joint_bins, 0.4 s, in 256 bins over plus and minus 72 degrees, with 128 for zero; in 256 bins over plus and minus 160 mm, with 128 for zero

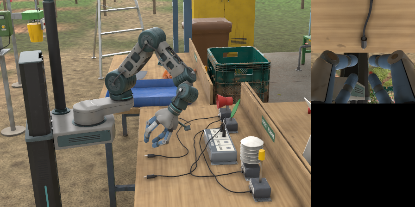R joints -12 54 33 113 38 63 78, 303 -197 84, -58 16 -80, -72 -55 42, 37, tips 0 -28 158, 28 0 157, 0 28 157, -29 0 158. Torso joints 585. Base. Camera -72 -1852 847, 22 92 -33, 97 -25 -4

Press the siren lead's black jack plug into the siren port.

128 129 132 128 125 125 130 60 128 128 128 128 128 128 128 128 128 128 128 128 128 128 128 128
